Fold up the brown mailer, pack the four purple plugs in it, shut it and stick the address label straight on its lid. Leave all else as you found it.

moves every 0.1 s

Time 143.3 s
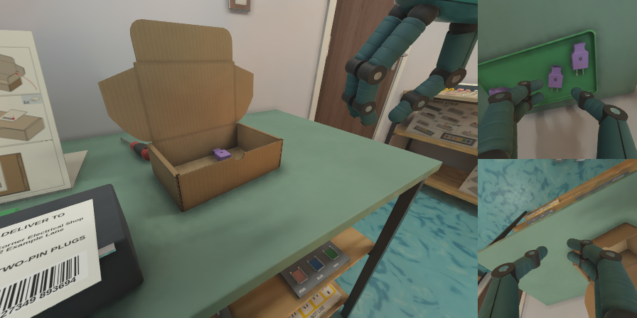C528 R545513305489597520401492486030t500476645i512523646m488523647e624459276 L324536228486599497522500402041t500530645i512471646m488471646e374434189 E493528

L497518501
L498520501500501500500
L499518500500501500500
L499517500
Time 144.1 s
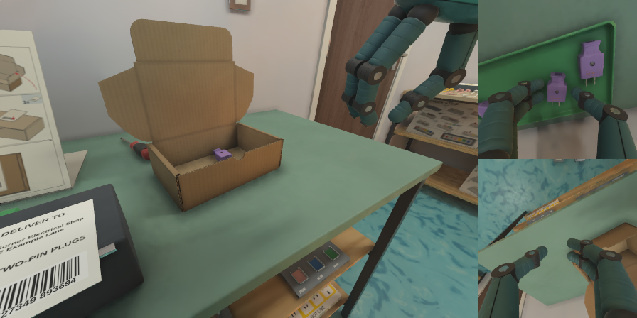C528 R545513305489597520401492486030t500476645i512523646m488523647e624459276 L322548229487599497520500402041t500530645i512471646m488471646e371439195 E493528

Lt500496500i500504500m500504500
Lt500492500i500507500m500507500
Lt500492498i500506499m500505499
Lt500498500i500502500m500502500
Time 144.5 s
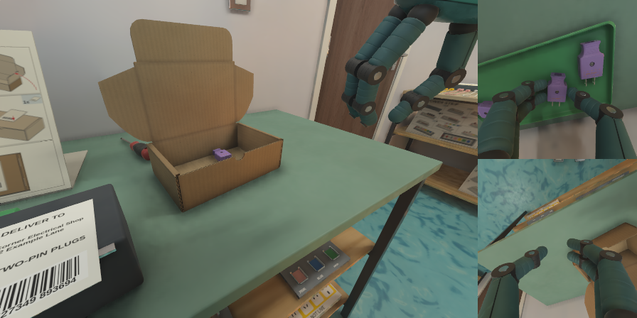C528 R545513305489597520401492486030t500476645i512523646m488523647e624459276 L323548229486599497520500402029t500523645i512477646m488477646e371439195 E493528

Lt500496500i500504500m500504500
Lt500502501
Li500504500
Lt500490497i500507498m500507498
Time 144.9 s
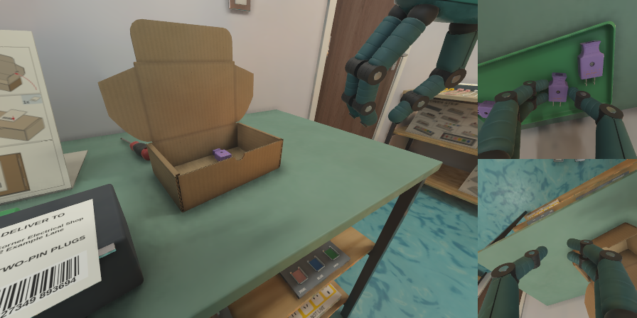C528 R545513305489597520401492486030t500476645i512523646m488523647e624459276 L323548229486599497520500402028t500525646i512479646m488479646e371439195 E493528

Lt500476491i500514495m500514495
Lt500468485i500520492m500520492
L500497500t500471486
L501484501i500522491m500522491
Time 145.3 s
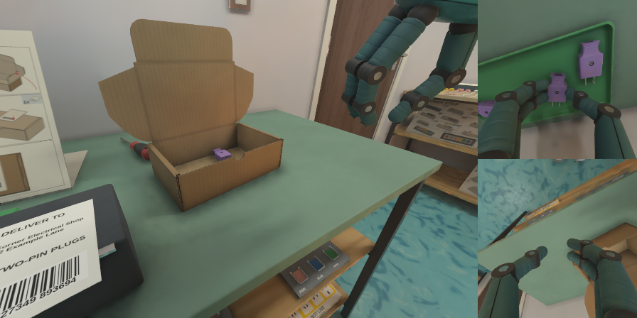C528 R545513305489597520401492486030t500476645i512523646m488523647e624459276 L323546229487599497520499402024t500520645i512479646m488479646e371438195 E493528

L502470502t500473487
L505461504m500521492
L509458507
L516462512500502500500e511488482
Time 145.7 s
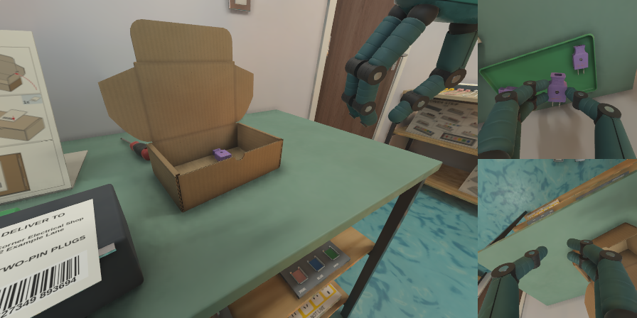C528 R545513305489597520401492486030t500476645i512523646m488523647e624459277 L325531231486599497520500402024t500521645i512479646m488479646e375432188 E493528

L525469518500503500500t500474488i500521492
L534480523500505500500
L540490526500507499500
L543497529500509499500
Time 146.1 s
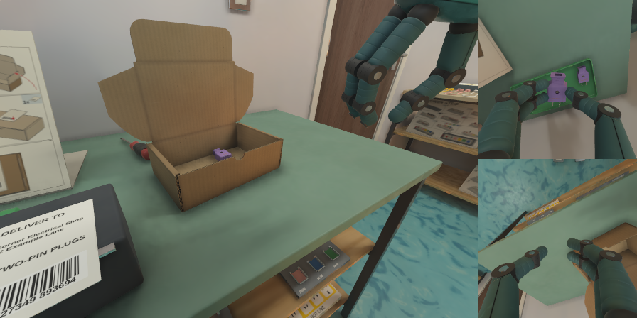C528 R545513305489597520401492486030t500476645i512523646m488523647e624459277 L341521242486599498510500401024t500521645i512479646m488479646e378428184 E493528

L545500530500509499500
L546500530500509500500
L547500529500509500500
L548500527500509499500
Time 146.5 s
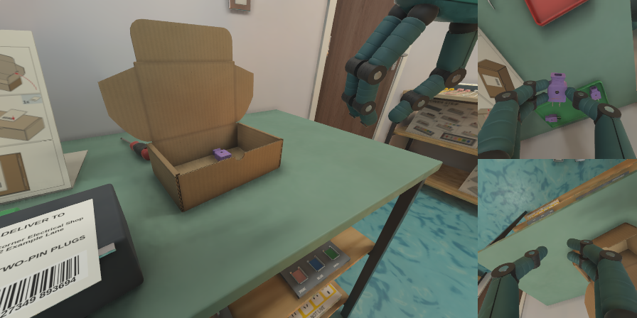C528 R545513305489597520401492486030t500476645i512523646m488523647e624459277 L362521255485599500496499400024t500521645i512479646m488479646e377429188 E493528

L548500526501510499500
L548500526501510499500
L549500526500509499500
L549501526500510500500
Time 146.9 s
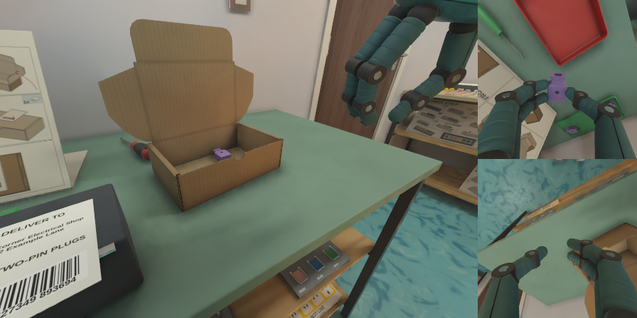C528 R545513305489597520401492486030t500476645i512523646m488523647e624459277 L383521266486599502482500402024t500521645i512479646m488479646e372435197 E493528

L548501526500510500500
L549500525500509500500
L550500524500509499500
L550500524500510499500e499525549
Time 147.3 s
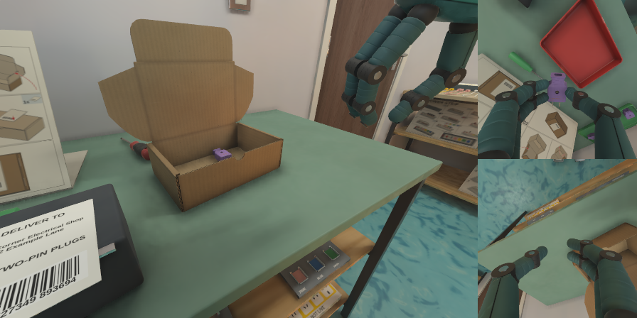C528 R545513305489597520401492486030t500476645i512523646m488523647e624459277 L405522277487599504468500405024t500521645i512479646m488479646e368447215 E493528

L550500524500510500500e504524554
L550500523501510500500
L550501522500509500500
L550500523500509500500
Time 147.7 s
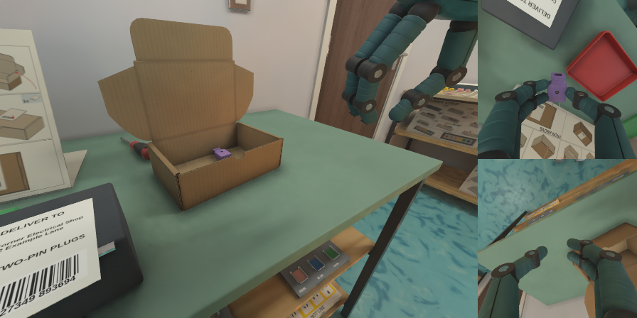C528 R545513305489597520401492486030t500476645i512523646m488523647e624459277 L427521288487599506454500411024t500521645i512479646m488479646e372457240 E493528

L550500524500510500500
L549500524500510499500
L547501525501509499500
L543501529501509500500
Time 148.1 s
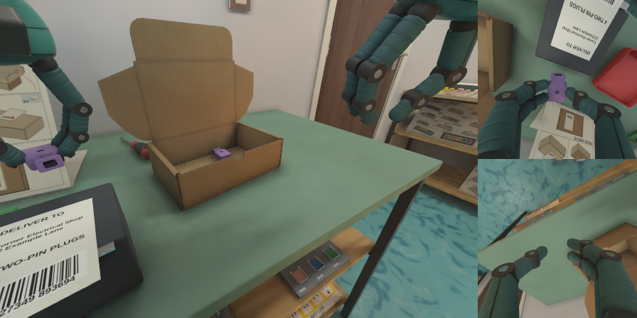C528 R545513305489597520401492486030t500476645i512523646m488523647e624459277 L448521299489599508442500419024t500521645i512479646m488479646e385465262 E493528

L540500535500509500500e538505536
L536500540500509500500e538502531
L533500543501509500500e538502527
L532501544501509500500e539502524
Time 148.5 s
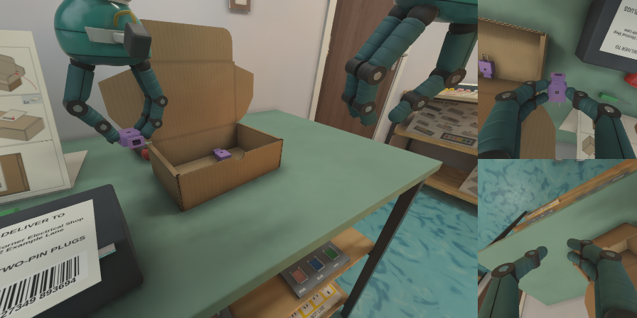C528 R545513305489597520401492486030t500476645i512523646m488523647e624459276 L464522317489599509431499427024t500521645i512479646m488479646e402467276 E493528

L532501544501508499500
L531502543501508499500
L530506540500507500500
L529511534501505500500
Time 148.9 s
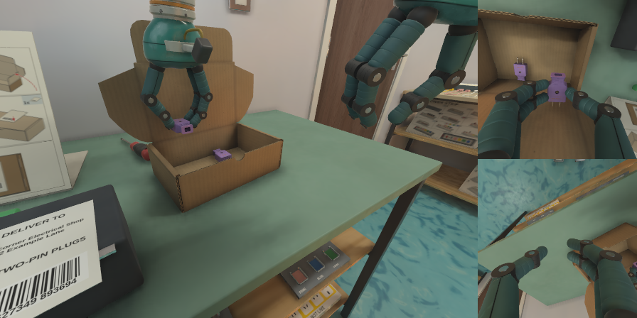C528 R545514305489597520401492486030t500476645i512523646m488523647e624459276 L478524335491599509424499435024t500521645i512479646m488479646e421469285 E493528

L526514526501503500500
L515510515501502499500
hold
hold
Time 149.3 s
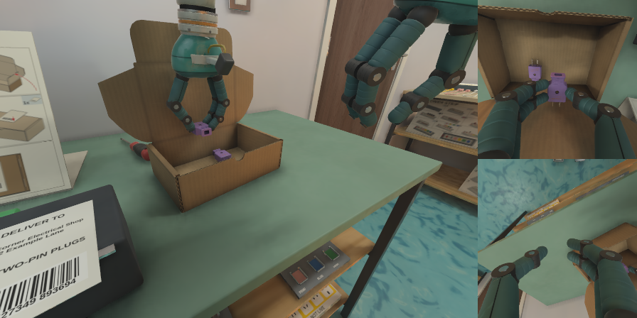C528 R545514305489597520401492486030t500476645i512523646m488523647e624459276 L483527341491599510422500437024t500521645i512479646m488479646e431471288 E493528

Lt500475489
L500502500
L501512501
L500523501
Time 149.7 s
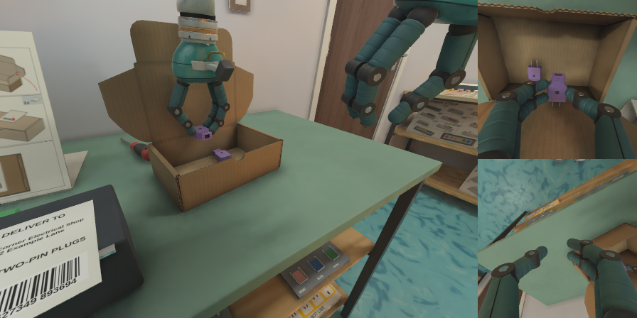C528 R545514305489597520401492486030t500476645i512523646m488523647e624459276 L483531341492599511422500437024t500521645i512479646m488479646e430472287 E493528

L500528500
L500528500
L500526500
L500524500e503509500
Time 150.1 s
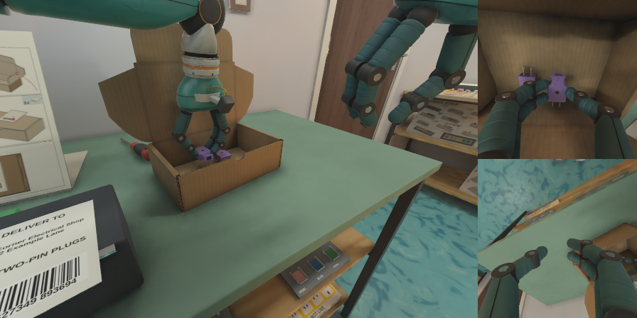C528 R545514305489597520401492486030t500476645i512523646m488523647e624459276 L483542341492599511422500437024t500521645i512479646m488479646e431478287 E493528

L500520500
L500516500t500481492i500516494m500516494
L500509500t500493498i500506499m500505499
Lt500501500i500499500m500499500
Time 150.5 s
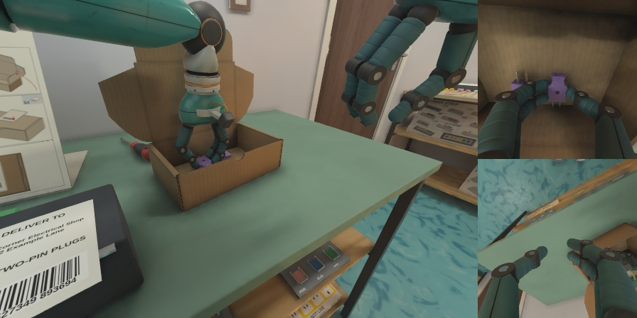C528 R545513305489597520401492486030t500476645i512523646m488523647e624459276 L483548341492599511422500437025t500522645i512479646m488479646e432481287 E493528

L500502499t500502500i500498500m500498500
Lt500503500i500497500m500497500
Li500497500m500497500
Lt500502500i500497500
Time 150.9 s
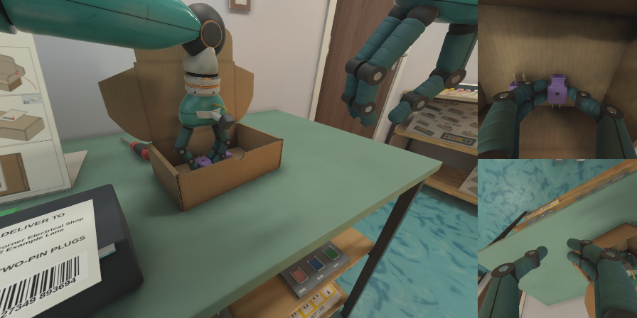C528 R545513305489597520401492486030t500476645i512523646m488523647e624459276 L483548341492599511422500437032t500525645i512476647m488476646e432481286 E493528

hold
L500496501t500501500m500499500
L500480501
L499463500t500504500i500497500m500497500
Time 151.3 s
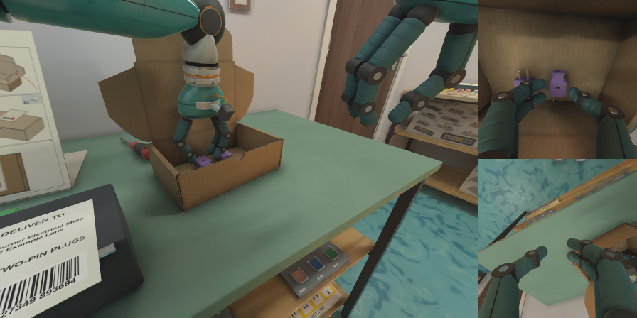C528 R545513305489597520401492486030t500476645i512523646m488523647e624459276 L483542341492599511422501437034t500526645i512474647m488474646e432479287 E493528

L496456497m500497500
L492458493500499501500i500497500m500497500
L485465485500498501500
L478473476499496500500e469484493
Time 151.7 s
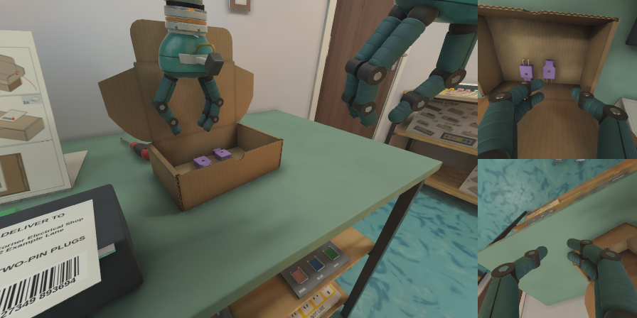C528 R545513305489597520401492486030t500476645i512523646m488523647e624459276 L478525336491599511424500435041t500530645i512471647m488471647e425471286 E493528

L472483467499493500500
L469491460500490500500
L468497457499489500500
L467500456499489500500
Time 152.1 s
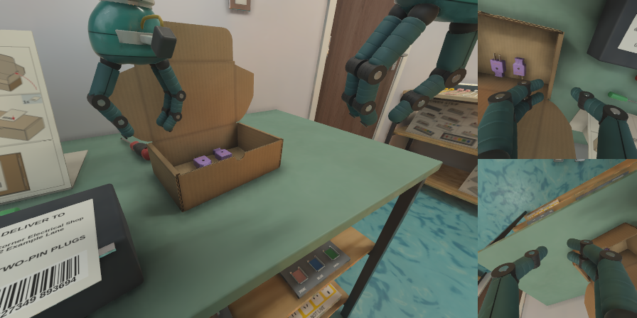C528 R545513305489597520401492486030t500476645i512523646m488523647e624459276 L466521321490599510432501426041t500530645i512471647m488471647e407468279 E493528

L467500456499489500500
L466500457499488500500
L463500460499488500500
L459500465499488500500e464490465
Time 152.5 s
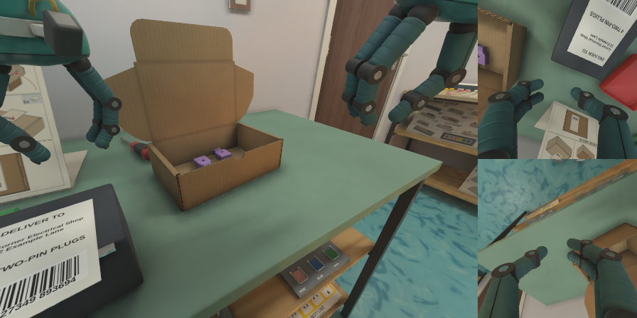C528 R545513305489597520401492486030t500476645i512523646m488523647e624459276 L449521300489599508448501415041t500530645i512471647m488471647e390467267 E493528

L455501470499488500500e465487460
L452501474499488500500
L450500477499488500500
L450500477499488500500
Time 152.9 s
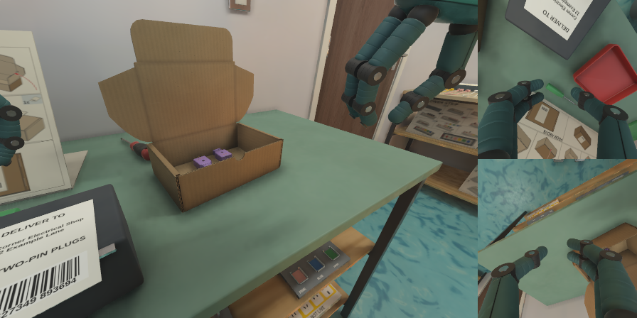C528 R545513305489597520401492486030t500476645i512523646m488523647e624459276 L428522288487599505464500407041t500530645i512471647m488471647e375461247 E493528

L450500477499488501500
L450500477500488501500
L450500477500488500500
L450499475499488500500
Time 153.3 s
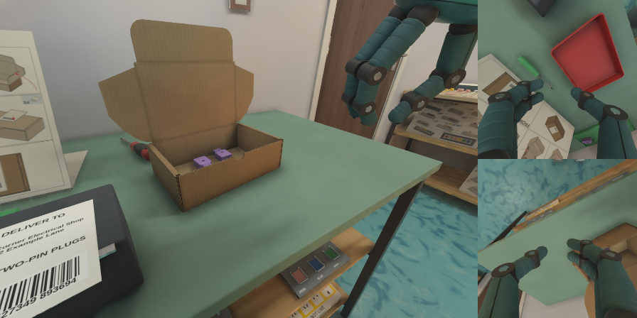C528 R545513305489597520401492486030t500476645i512523646m488523647e624459276 L406522278486599503482500402041t500530645i512471647m488471647e368451223 E493528

L452499473500488500500
L455500470500488500500
L456500467500488500500
L457500465500487500500e514474458
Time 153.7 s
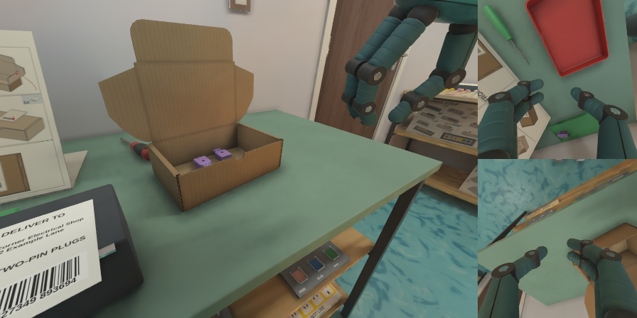C528 R545513305489597520401492486030t500476645i512523646m488523647e624459276 L386522264486599500501500400041t500530645i512471647m488471647e371437201 E493528

L458500464499487501500
L458499464499488501500
L458499464500488500500
L458500464500488500500
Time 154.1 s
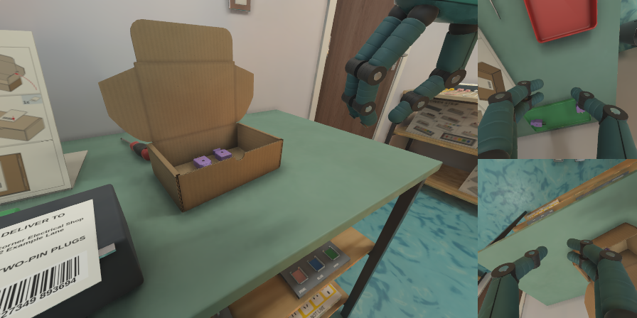C528 R545513305489597520401492486030t500476645i512523646m488523647e624459276 L370522250487599498517500402041t500530645i512471647m488471647e378428186 E493528

L458500464500488500500
L458500464500488500500e510494483
L459501465499488501500e507498486
L461503467499489501500
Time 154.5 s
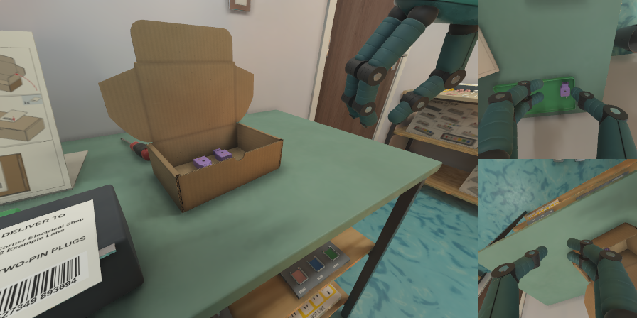C528 R545514305489597520401492486030t500476645i512523646m488523647e624459276 L349522232487599495537500407041t500530645i512471647m488471647e383424179 E493528

L465510470500492500500
L471519475500494500500
L478529481
L484533486
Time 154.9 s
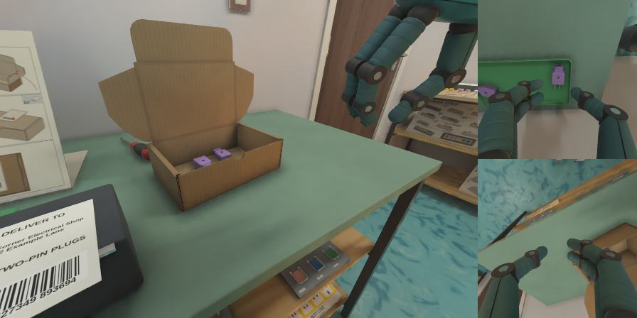C528 R545513305489597520401492486030t500476645i512523646m488523647e624459276 L337532222488599494544500410041t500530645i512471647m488471647e381427180 E493528

L491522493
L497507498500499501500
hold
hold
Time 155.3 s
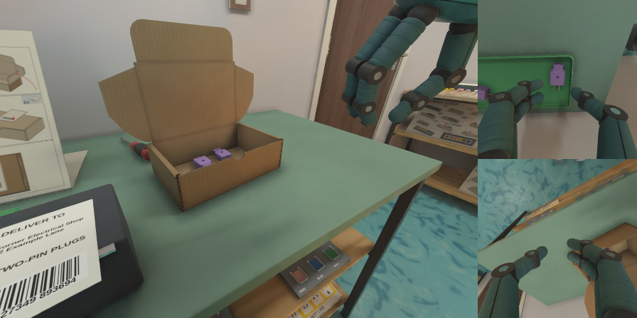C528 R545513305489597520401492486030t500476645i512523646m488523647e624459276 L336536221487599494545500411041t500530645i512471647m488471647e379428182 E493528

hold
hold
hold
L500500501
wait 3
L501511500500501500500
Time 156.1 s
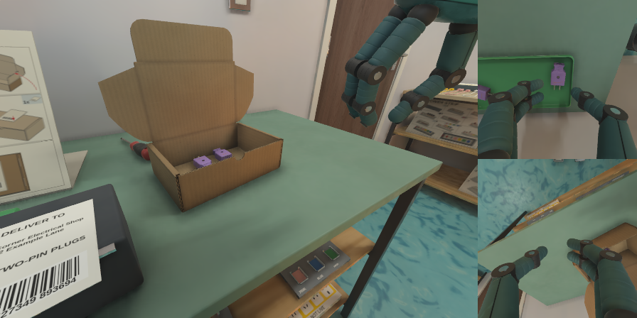C528 R545513305489597520401492486030t500476645i512523646m488523647e624459276 L336536221487599494545500410041t500530645i512471647m488471647e379428182 E493528

L502521500
L501523500
L500519500
L499511502
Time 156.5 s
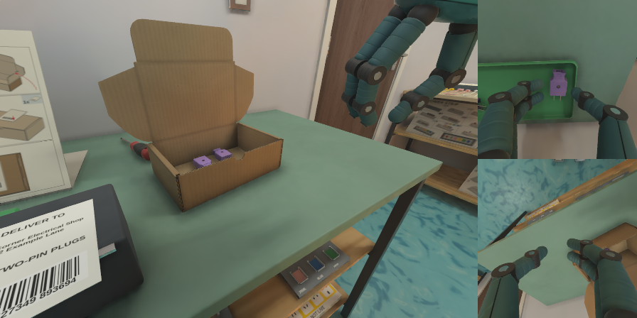C528 R545513305489597520401492486030t500476645i512523646m488523647e624459276 L336545221488599494544500410041t500530645i512471647m488471647e376432187 E493528

L497504506
L497500507
L497501507
L498504503
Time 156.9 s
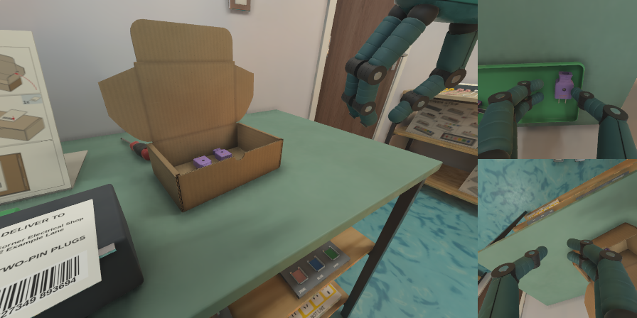C528 R545513305489597520401492486030t500476645i512523646m488523647e624459276 L335546224487599494544500410041t500530645i512471647m488471647e374433189 E493528

L500507500
L501506499
Lt500498501i500504500m500504500
L500505500t500491501i500511500m500510500
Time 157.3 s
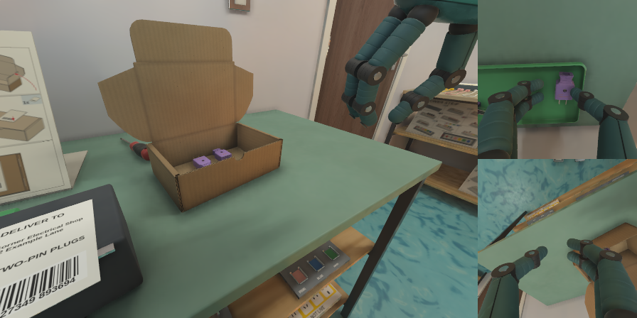C528 R545513305489597520401492486030t500476645i512523646m488523647e624459276 L335546224487599493544500410039t500528644i512471647m488472647e374434190 E493528

Lt500495500i500506499m500505499
Lt500483495i500513496m500513496
Lt500472488i500520492m500521492
Lt500471487i500520492m500521492
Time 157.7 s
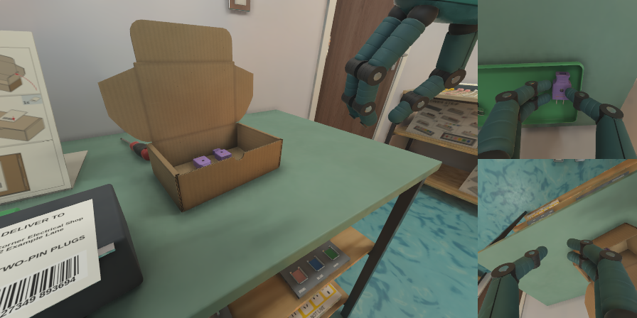C528 R545513305489597520401492486030t500476645i512523646m488523647e624459277 L335547223488599493544499410015t500517642i512484644m488486643e374434190 E493528

Lt500478490i500516494m500514495
hold
L500502502
L500489502
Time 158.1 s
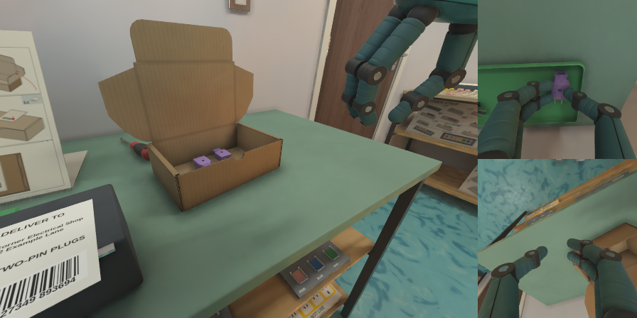C528 R545513305489597520401492486030t500476645i512523646m488523647e624459277 L335546223487599493544500410014t500518643i512486643m488486644e374434189 E493528

L501473503t500478490i500513496
L505461504t500481491i500513495m500513494e513487479
L510458507t500484493i500512496m500512495
L517462513500502500500t500486494i500511496m500511496
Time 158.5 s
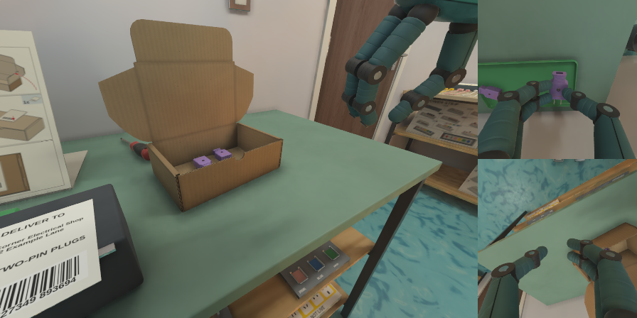C528 R545513305489597520401492486030t500476645i512523646m488523647e624459277 L337531225487599494544500410014t500516642i512485644m488485645e379428182 E493528

L524469519500504499500t500487495i500509497m500509496
L532480526500506499500t500489496i500508497m500508497
L537490532500508500500t500490496i500507497m500507497
L540497534500510500500t500492497i500506498m500506498
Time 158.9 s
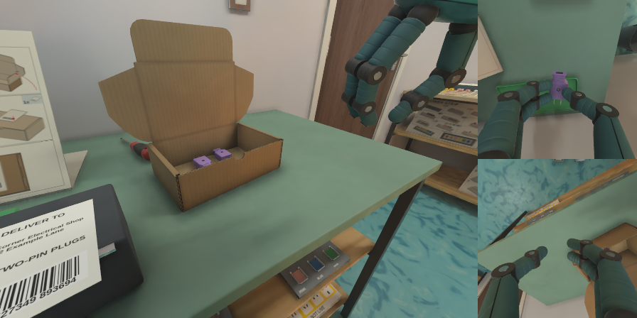C528 R545513305489597520401492486030t500476645i512523646m488523647e624459277 L353522238486599495534500406013t500516643i512485645m488485645e382425180 E493528

L542500535500511499500t500494497i500504498m500504498
L543501535500511499500t500495498i500503499m500503499
L543501535500512500500t500496498i500502499m500502499e485515520
L543500534500512500500t500497499
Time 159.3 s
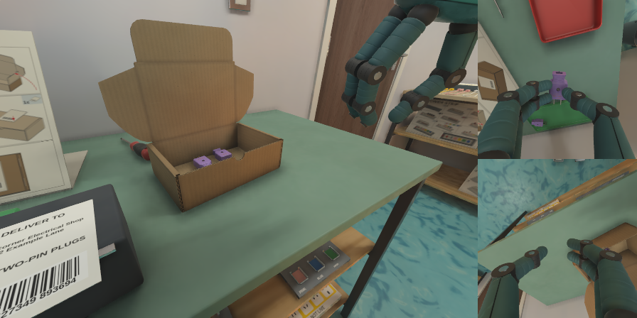C528 R545513305489597520401492486030t500476645i512523646m488523647e624459276 L372522254486599498516500401014t500515643i512484645m488484645e377429188 E493528

L543500534500512499500
L544501534500511499500
L544501534501511500500
L545500533501512500500
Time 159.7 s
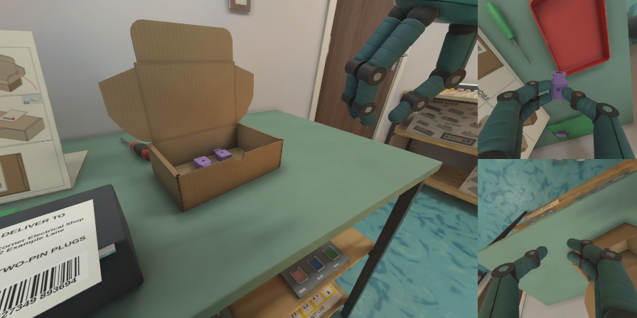C528 R545513305489597520401492486030t500476645i512523646m488523647e624459276 L391522269486599500499500400014t500516643i512484645m488484645e370439203 E493528

L546500531500512500500
L547500529500512499500
L549500526500512499500
L550500524500512500500e508525554
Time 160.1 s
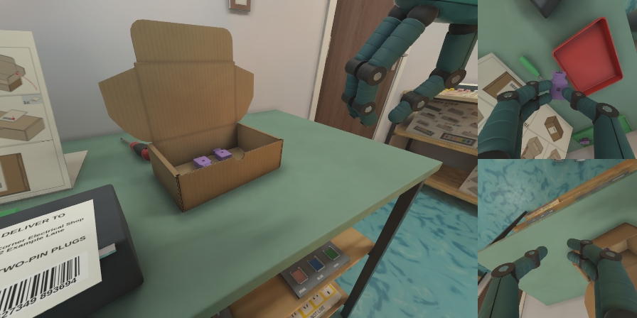C528 R545514305489597520401492486030t500476645i512523646m488523647e624459276 L412522281487599502481500402014t500516643i512484645m488484645e368452224 E493528

L550501523500511500500
L550501523500511500500
L550502523500512500500
L550499523501512500500
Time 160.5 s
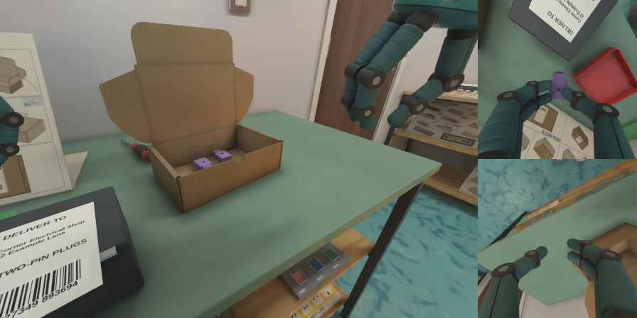C528 R545514305489597520401492486030t500476645i512523646m488523647e624460276 L434523291487599505464500407014t500516643i512484645m488484645e376463248 E493528

L550500523501512500500
L550500525500511499500e537509545
L549500526500511499500
L547500528501511500500
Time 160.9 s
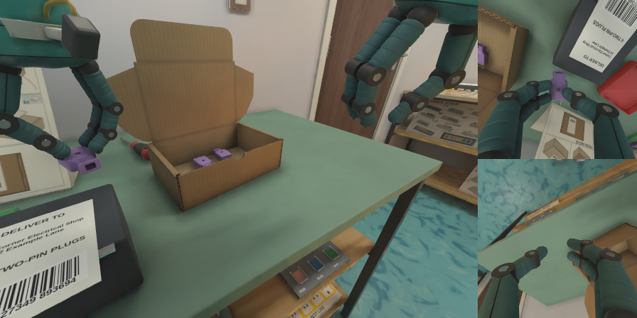C528 R545513305489597520401492486030t500476645i512523646m488523647e624459276 L456522303488599507448500414014t500516643i512484645m488484645e392467268 E493528

L546500530501512500500
L545501531500511500500
L545500532500511500500
L545500532501511499500
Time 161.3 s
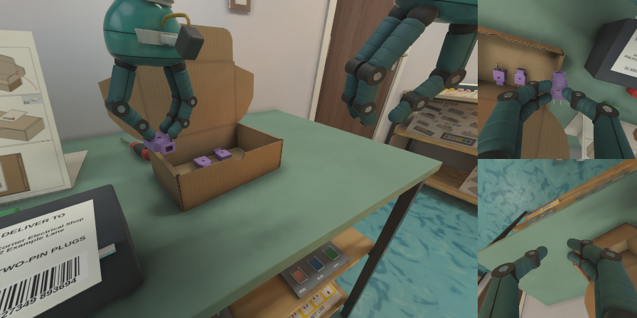C528 R545513305489597520401492486030t500476645i512523646m488523647e624459276 L476522317489599509435499424014t500516643i512484645m488484645e412469281 E493528

L544501532501511499500
L543503531501511500500
L541505529501509500500e547497511
L537510525501506499500
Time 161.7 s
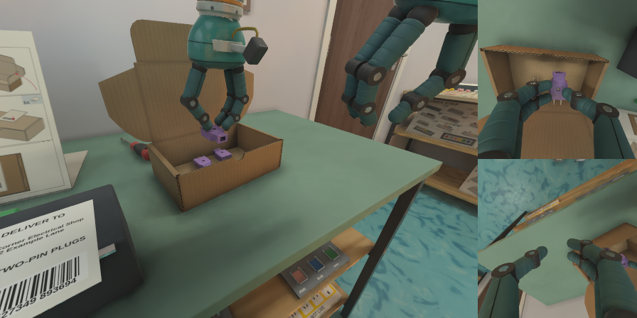C528 R545513305489597520401492486030t500476645i512523646m488523647e624459276 L494523331490599510424499435014t500516643i512484645m488484645e433469288 E493528

L531514521501504499500
L518511512
L506503505
hold
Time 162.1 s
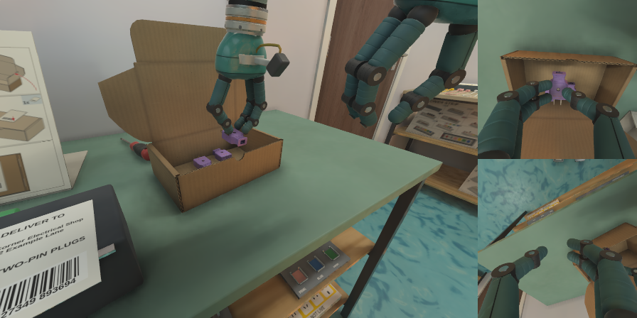C528 R545514305489597520401492486030t500476645i512523646m488523647e624459276 L501527335491599511423500436014t500516643i512484645m488484645e443470289 E493528

hold
L500512500500501500500
L501523500
L501527499
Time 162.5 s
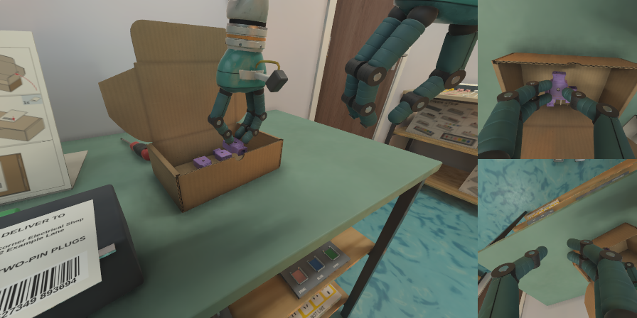C528 R545514305489597520401492486030t500476645i512523646m488523647e624459276 L501533335491599511422500437014t500516643i512484645m488484645e444473289 E493528

L501525500
L501523499
L500520499
L500517500
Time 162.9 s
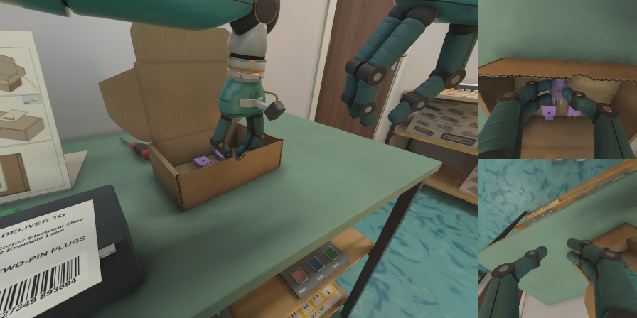C528 R545514305489597520401492486030t500476645i512523646m488523647e624459276 L501543335491599511422500437014t500516643i512484645m488484645e445479288 E493528

L500514500
L500507500t500500499i500499500m500499500
Lt500507501i500494501m500494501
Lt500511503i500490503m500489502
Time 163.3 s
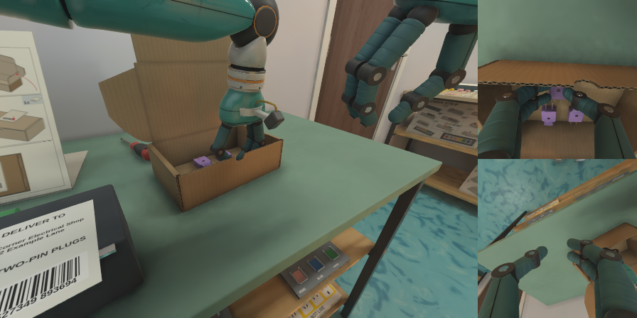C528 R545514305489597520401492486030t500476645i512523646m488523647e624459276 L501546335491599511422500437020t500519643i512482645m488482645e445481288 E493528

Lt500511503i500490502
L500500500
hold
hold
L500497500
